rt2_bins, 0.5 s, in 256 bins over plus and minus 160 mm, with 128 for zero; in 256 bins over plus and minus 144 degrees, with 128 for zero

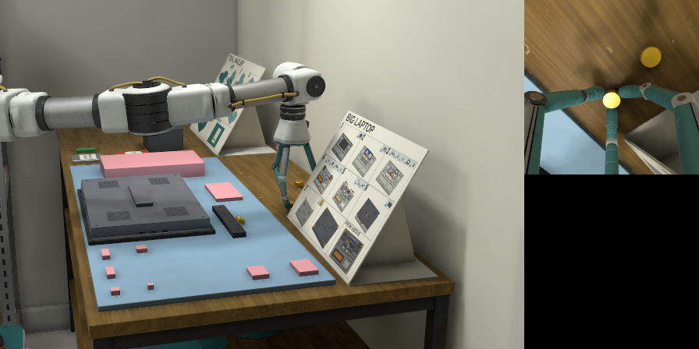R 788 -286 19, 0 0 -100, 35 -94 0, 22, tips 0 -17 199, 14 8 200, -16 9 199. Base. Camera 228 -1886 553, 28 92 -27, 96 -29 1

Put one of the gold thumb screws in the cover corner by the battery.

0 128 128 128 128 128 128 251 128 133 126 121 125 125 134 125 125 128 128 128
